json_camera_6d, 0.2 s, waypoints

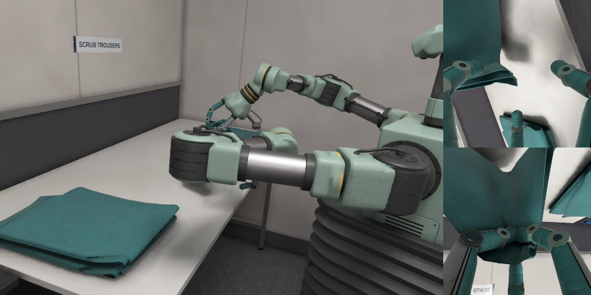R -31 -65 1054, -72 61 34, -51 -12 -85, 0, tips 0 -7 142, 4 1 140, -12 5 144. L 29 79 1002, -51 35 79, 66 75 9, 94, tips 0 56 146, 47 -27 146, -48 -27 146. Base. Camera 1299, 8 -95 -31
{"right": {"position": [-0.031, -0.065, 1.054], "rotation": [0.479, 0.784, -0.396, -0.506, -0.122, -0.854], "gripper": 0.000, "thumb": [0.000, -0.007, 0.142], "index": [0.004, 0.001, 0.140], "middle": [-0.012, 0.005, 0.144]}, "left": {"position": [0.029, 0.079, 1.002], "rotation": [0.557, -0.566, 0.608, 0.657, 0.748, 0.094], "gripper": 0.094, "thumb": [0.000, 0.056, 0.146], "index": [0.047, -0.027, 0.146], "middle": [-0.048, -0.027, 0.146]}, "base": [0.000, 0.000, 0.000]}

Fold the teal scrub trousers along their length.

{"right": {"position": [-0.031, -0.065, 1.053], "rotation": [0.479, 0.784, -0.395, -0.506, -0.121, -0.854], "gripper": 0.026, "thumb": [0.000, 0.014, 0.128], "index": [-0.022, -0.013, 0.117], "middle": [0.021, -0.012, 0.115]}, "left": {"position": [0.015, 0.077, 1.017], "rotation": [0.558, -0.565, 0.607, 0.657, 0.748, 0.093], "gripper": 0.079, "thumb": [0.000, 0.050, 0.146], "index": [0.042, -0.024, 0.146], "middle": [-0.042, -0.024, 0.146]}, "base": [0.000, 0.000, 0.000]}
